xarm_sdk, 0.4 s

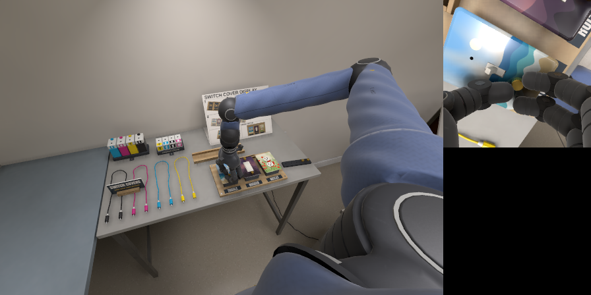R 583 -372 921, 0 0 -100, -99 -16 0, 3, tips 0 -15 158, 15 15 160, -15 6 157. Base. Head -32 43. Camera 126 -52 1636, 62 -38 -69, -53 -85 0
arm.set_servo_cartesian([583.0, -371.7, 921.3, -179.8, 0.1, -80.7])
arm.set_gripper_position(18)
arm.move_thumb(0.0, -15.3, 158.4)
arm.move_index(15.2, 14.6, 160.4)
arm.move_middle(-15.2, 6.2, 157.2)
base.move(0.0, 0.0, 0.0)
head.move(-31.9, 43.0)

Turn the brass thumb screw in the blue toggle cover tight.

arm.set_servo_cartesian([577.8, -374.9, 921.3, -179.7, -0.2, -36.9])
arm.set_gripper_position(66)
arm.move_thumb(0.0, -19.3, 158.4)
arm.move_index(15.2, 17.0, 159.4)
arm.move_middle(-15.2, 14.1, 158.2)
base.move(0.0, 0.1, 0.0)
